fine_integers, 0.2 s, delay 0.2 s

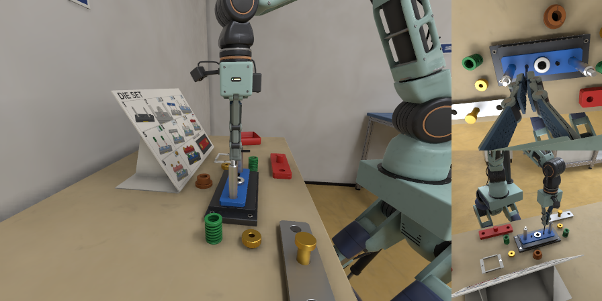R 514 34 131, 0 0 -100, -9 -100 0, 4. Base. Camera 565 467 272, -7 -95 -30, -100 7 -1
51353,3421,13106,31353,-1439,11,381,0,0,0

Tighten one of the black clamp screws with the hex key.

51352,3402,12803,27182,-15831,4,0,3,-1,0
